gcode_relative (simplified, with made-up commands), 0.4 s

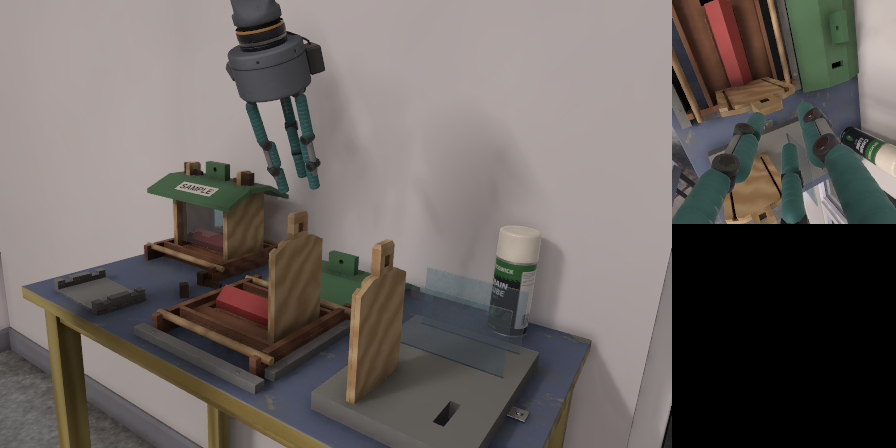R 640 -25 256, 36 16 -92, 53 78 34, 39. Base. Camera 295 -697 385, 51 82 -26, 86 -51 5

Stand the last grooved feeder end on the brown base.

G91 G1 X11.1 Y-77.2 Z0.1 A-2.7 B6.5 C0.4 S38.9
